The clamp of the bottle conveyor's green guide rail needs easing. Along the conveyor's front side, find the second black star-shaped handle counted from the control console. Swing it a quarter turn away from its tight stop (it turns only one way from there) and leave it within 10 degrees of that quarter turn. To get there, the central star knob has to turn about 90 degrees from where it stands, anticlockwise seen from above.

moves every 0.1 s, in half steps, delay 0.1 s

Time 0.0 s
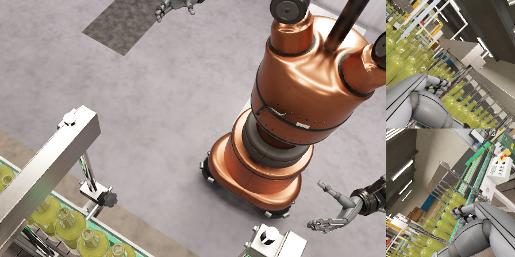C561 R509710457491482402402522505081t513490603i518589604m503590605r489590602e555642499 L596718322406486530530499595081t513510603i518411604m503411605r489410602e677666366

hold
R500502500 L500502500
R500510500e500512500 L500510500e500512500
R500522500e502522499 L500522500e501522502
R500532500e503532498 L500532500e501532502
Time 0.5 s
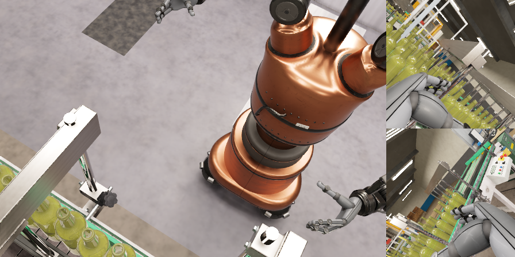C561 R509712457491482402402522505081t513490603i518589604m503590605r489590602e555644499 L596720322406486530530499595081t513510603i518411604m503411605r489410602e677667366

R500540500e500540500 L500540500e500540500
R500548500e493548504 L501548502e498546497
R500550500e490548503 L501550502e500548496
R501544502e496544500 L500544500e501544497
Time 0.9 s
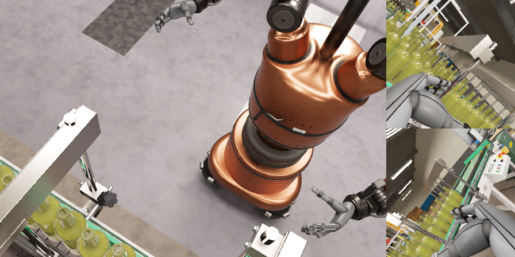C561 R509722457492482402402522504081t513490603i518589604m503590605r489590602e554653500 L596730322406486530530499595081t513510603i518411604m503411605r489410602e677676366

R501540502e500540500 L500540500e500540500
R502538499e500540500 L500540500e500540500
R500540500e498540501 L500540500e500540500
R500540500e500540500 L500538500e500538500
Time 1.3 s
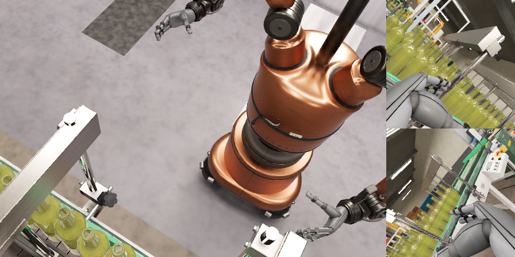C561 R509731457491482402402522505081t513490603i518589604m503590605r489590602e553662500 L596739322406486530530499595081t513510603i518411604m503411605r489410602e677685365

R500540500e500540500 L500540500e500540500
R500536500e503538498 L501538502e500538500
R500538500e502538499 L501538502e500538500
R501540502e500540500 L500538500e500540500
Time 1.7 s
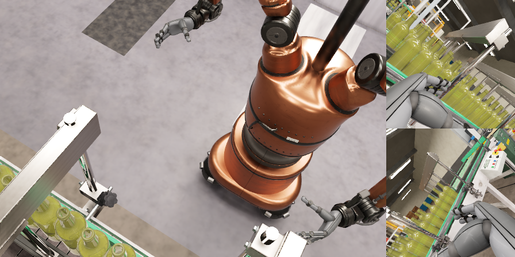C561 R509740457491482402402522505081t513490603i518589604m503590605r489590602e553671500 L596748322406486530530499595081t513510603i518411604m503411605r489410602e677694365

R501540502e500540500 L500540500e500540500
R500538500e502538499 L500538500e500540500
R500538500e502538499 L500538500e500540500
R500538500e503540501 L500538500e500540500
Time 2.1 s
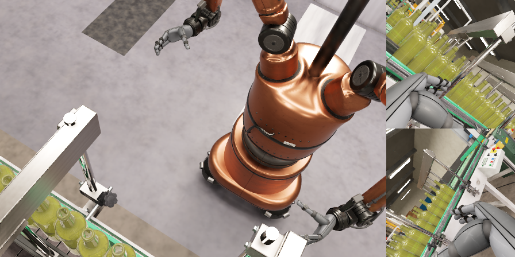C561 R509749457491482402402522505081t513490603i518589604m503590605r489590602e553680500 L596757322406486530530499595081t513510603i518411604m503411605r489410602e677703365

R500540500e501540502 L500540500e500540500
R500540500e500540500 L500540500e500540500
R501534502e505536497 L500534500e501536502
R501524502e515528494 L501524502e501528506
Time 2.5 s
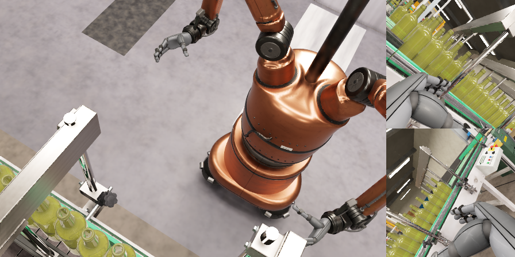C561 R509757457491482402402522505081t513490603i518589604m503590605r489590602e553689500 L596764322406486530530499595081t513510603i518411604m503411605r489410602e677712365

R502512499e510516497 L501512502e500516504
hold
hold
hold
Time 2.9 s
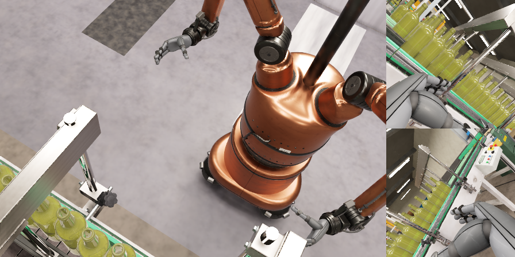C561 R510760457491482402402522505081t513490603i518589604m503590605r489590602e555692499 L596768322406486530530499595081t513510603i518411604m503411605r489410602e677715366

hold
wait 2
Ri498500500m500490501r500495501
Ri497500500m500463490r500472498
Ri496500500m501451470r501448478
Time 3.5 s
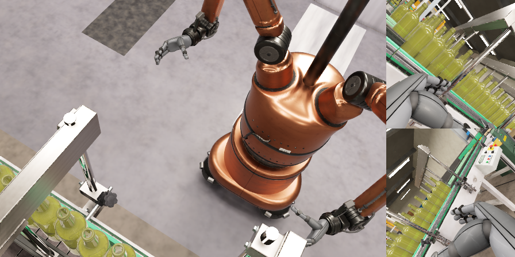C561 R509760457491482402402522505081t513490603i517589604m503584606r489587603e555692499 L596768322406486530530499595081t513510603i518411604m503411605r489410602e677716366

Ri497500500m502462462r502453460
Rm502483470r501474458
Ri499500500r501493476
Rm500498494
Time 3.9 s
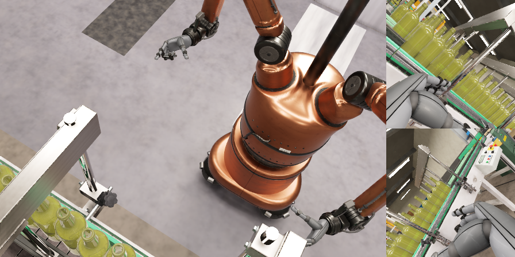C561 R509760457491482402402522505061t513490603i513589604m505538568r491534562e555692499 L596768322406486530530499595081t513510603i518411604m503411605r489410602e677716366

Rm500499496r500500496
R499500498501498502500m500500497
R497500495504496502500
R493498488508492507500r500500499
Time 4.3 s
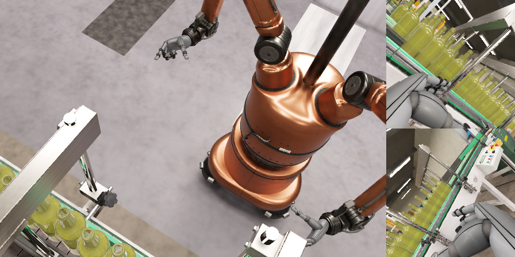C561 R509760457492482402402521504061t513489603i513589604m505536563r491534557e555692499 L596768322406486530530499595081t513510603i518411604m503411605r489410602e677716366

R490496478516488512500
R487496466522482517500
R483496454527476523500
R480496445533472529500
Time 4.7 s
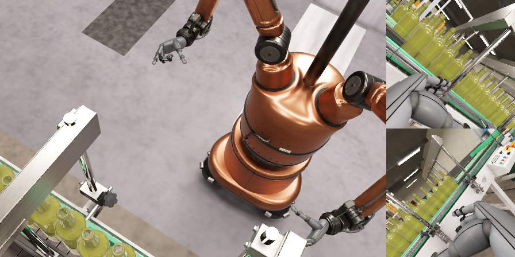C561 R507760451505496400401510494061t513489603i513589604m505537562r491534556e556692498 L596768322406486530530499595081t513510603i518411604m503411605r489410602e677716366

R480494438535468533500
R481492432537466536500
R482492429537468539500
R482492429535468540500
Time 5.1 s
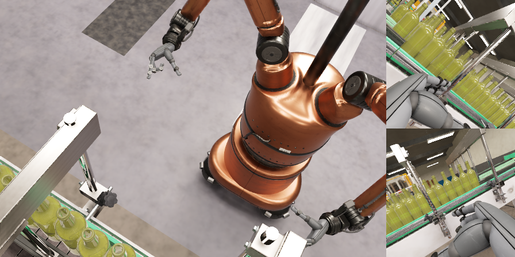C561 R504760437526527407405489470061t513489603i513589604m505537562r491534556e556690495 L596768322406486530530499595081t513510603i518411604m503411605r489410602e677716366

R483492427535468540500
R485494423534470543500
R487494422533472545500
R488494419533474545500
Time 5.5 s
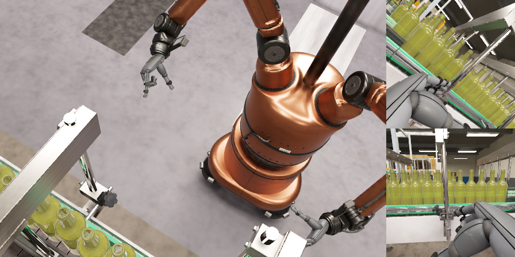C561 R500760421533559426422473443061t513489603i513589604m505537562r491534556e555690491 L596768322406486530530499595081t513510603i518411604m503411605r489410602e677716366

R488494419532474546500
R489496418532474546500
R491496417530476547500
R493498416529478550500
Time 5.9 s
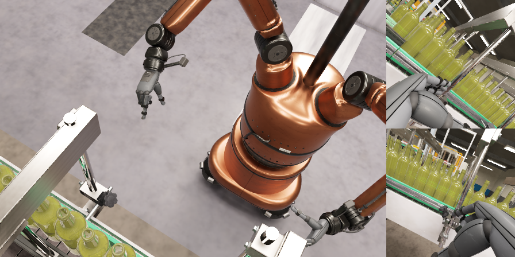C561 R497760403520584450447466422061t513489603i513589604m505537562r491534556e552691486 L596768322406486530530499595081t513510603i518411604m503411605r489410602e677716366

R493500416529478550500
R494500418527478551500
R495500420527480554500
R497500423527482554500
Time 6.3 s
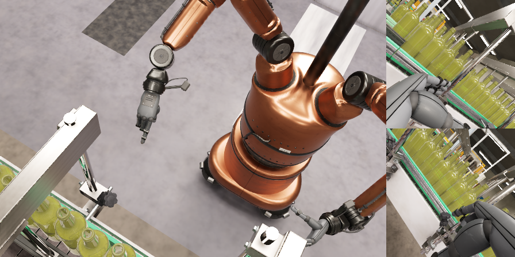C561 R495761386491595471475469408061t513489603i513589604m505537562r491534556e548694477 L596768322406486530530499595081t513510603i518411604m503411605r489410602e677716366

R500500424527482554500
R502502427525482555500
R504502431525482555500
R504500435525482555500
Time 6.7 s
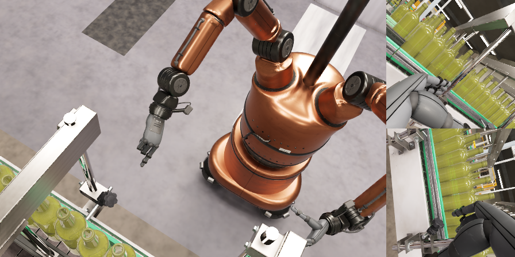C561 R493762370456588486499483401061t513489603i513589604m505537562r491534556e551694461 L596768322406486530530499595081t513510603i518411604m503411605r489410602e677716366

R505498437526482557500
R505498441526482557500
R506498446525482555500
R505498453522484554500
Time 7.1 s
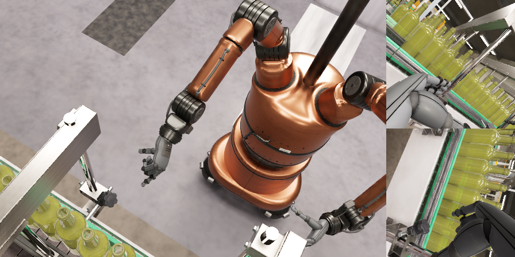C561 R492761357424565492515506401061t513489603i513589604m505537562r491534556e562695442 L596768322406486530530499595081t513510603i518411604m503411605r489410602e677716366

R504500459523484551500
R504498463522484550500
R503500470521486544500
R505502476518488538500
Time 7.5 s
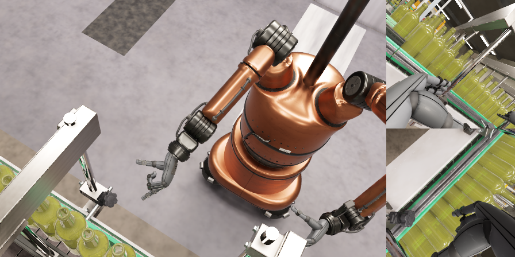C561 R492760348406533490521530407061t513489603i513589604m505537562r491534556e576700426 L596768322406486530530499595081t513510603i518411604m503411605r489410602e677716366

R502502480514490531500
R503500485512492525500
R503500489512494521500
R502502492508494514500
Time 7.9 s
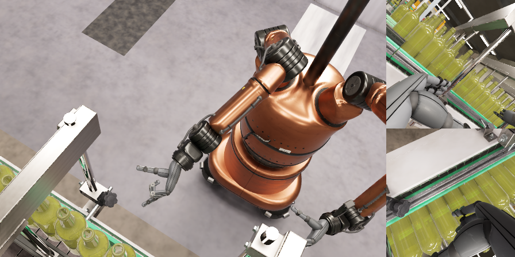C561 R492759344402513485519545413061t513489603i513589604m505537562r491534556e584707418 L596768322406486530530499595081t513510603i518411604m503411605r489410602e677716366

R501502495505496509500
R499500498503498505500
hold
hold
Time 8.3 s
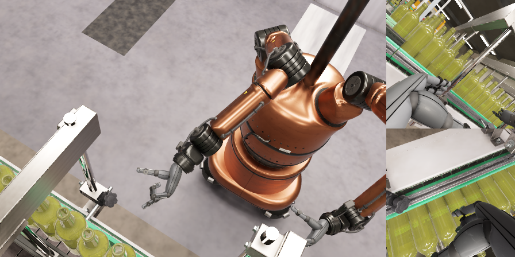C561 R492759342402507483519549415061t513489603i513589604m505537562r491534556e586709416 L596768322406486530530499595081t513510603i518411604m503411605r489410602e677716366

hold
R501504502 L500504500
R501516502e502518499 L500516500e500516500
R500530500e500532500 L502530499e501530502
R500536500e499538503 L500534500e501536502
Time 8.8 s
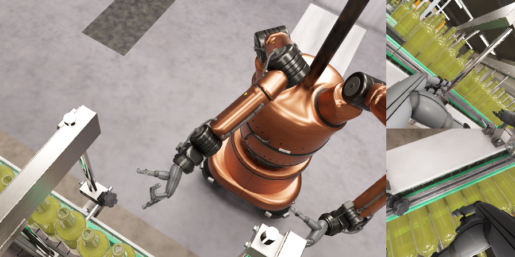C561 R493762343402508483519549415061t513489603i513589604m505537562r491534556e586710415 L596771322406486530530499595081t513510603i518411604m503411605r489410602e677717366

R498526501e499530503 L500526500e501528502
R501512502e500516500 L501512502
Re500502500
hold
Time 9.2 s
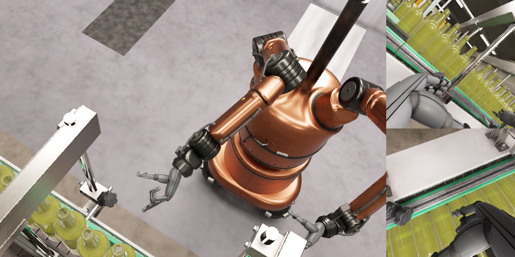C561 R493767342402508483519549415061t513489603i513589604m505537562r491534556e586717416 L596775322406486530530499595081t513510603i518411604m503411605r489410602e677723366

R498500501
hold
R500500500498500501500t500504501i500496501
R489502497499498505500t500512501i500489501
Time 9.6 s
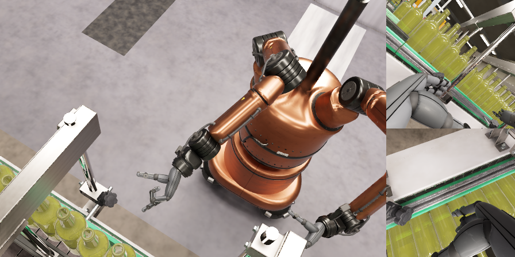C561 R492767343402508483519549415061t513489603i513589604m505537562r491534556e586716416 L596775322406486530530499595081t513510603i518411604m503411605r489410602e677723366

R475506493497494511500t500512501i500489501
R452512489496490521500t500513500i500487500 L498500501
R435520487493488527500t500504500i500497500
R427526487492486530500t500515500i500484500m500500498r500500498
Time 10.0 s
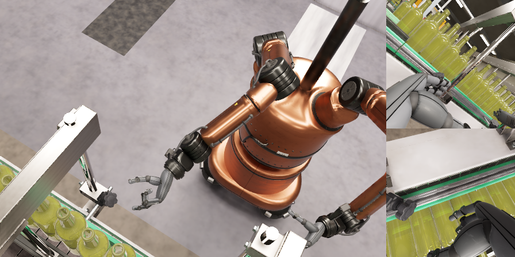C561 R485768340403496478517549414039t513504605i513574605m505537562r491534556e583721413 L596775322406486530530499595081t513510603i518411604m503411605r489410602e677723366

R427528489491484533500t500506500i500495500m500499500r500500499
R430532495491484533500t501520498i501481498m500500499r500500498
R433536500493484532500t500497500i500504500m500500501r500500501
R444536503495488524500
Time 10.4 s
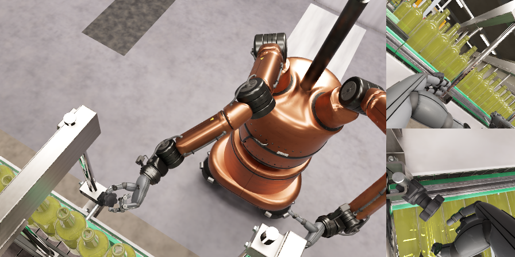C561 R469774338410471468516547413018t513518604i513560605m505536562r491534554e571739407 L596775322406486530530499595081t513510603i518411604m503411605r489410602e677723366

R457532506496492516500
R475522508
R485514506499498503500
R485506502
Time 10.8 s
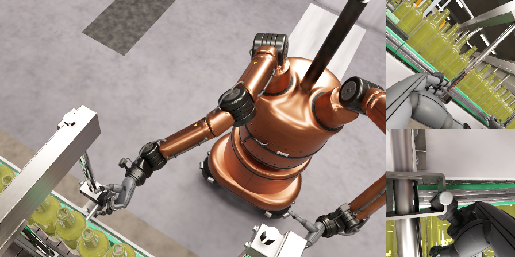C561 R461780339415461464516547413031t513509605i513570606m505536562r491534555e560752407 L596775322406486530530499595081t513510603i518411604m503411605r489410602e677723366

R481502499
R482502501t500505500i500495500
L497500499
Rt500499500i500495500
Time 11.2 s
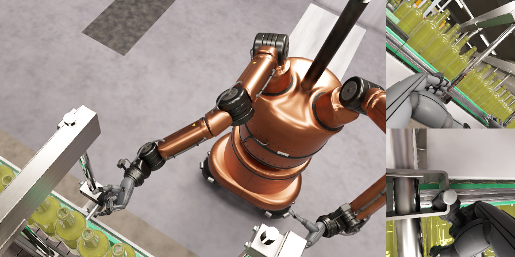C561 R460779338416461463517547413028t513511605i513567606m505536560r491534555e559753408 L596775322406486530530499595081t513510603i518411604m503411605r489410602e677723366

Rt500497500i500495500
Ri500495500
Ri500494500
Rt500508499i500495499
Rt501524496i502482495m500501500r500500498
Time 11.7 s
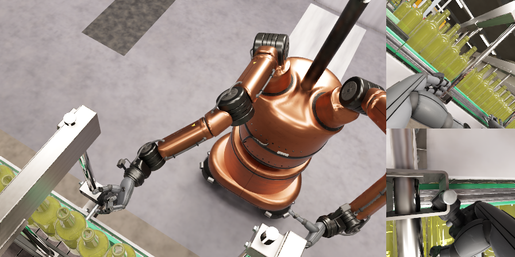C561 R460779338416461463517547413027t513509605i513561606m505536560r491534555e558753408 L596775322406486530530499595081t513510603i518411604m503411605r489410602e677723366

Rt503536489i504471487m500500498
Rt503533487i505471485m500500498r500500497
R484502505t503526489i504476488m500500498
R481500504t502518494i503482493m500500497r500500498
